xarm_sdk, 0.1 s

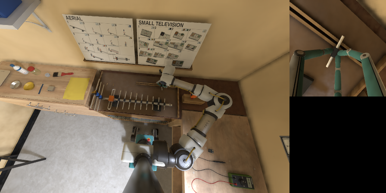R 634 -131 59, 13 -1 -99, 13 -99 3, 7, tips 0 -21 198, 4 2 199, -3 2 199. Base. Camera 161 -1 935, 36 4 -93, 10 -99 0
arm.set_servo_cartesian([634.4, -131.5, 58.6, 178.5, -7.1, 7.8])
arm.set_gripper_position(33)
arm.move_thumb(0.0, -20.8, 198.2)
arm.move_index(4.1, 2.2, 199.1)
arm.move_middle(-3.0, 2.4, 199.4)
base.move(0.0, 0.0, 0.0)

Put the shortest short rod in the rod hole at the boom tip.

arm.set_servo_cartesian([605.2, -141.0, 67.2, 176.8, -2.1, 31.0])
arm.set_gripper_position(145)
arm.move_thumb(0.0, 1.5, 190.5)
arm.move_index(-26.4, -15.0, 181.4)
arm.move_middle(27.2, -15.9, 181.0)
base.move(0.0, 0.1, 0.0)
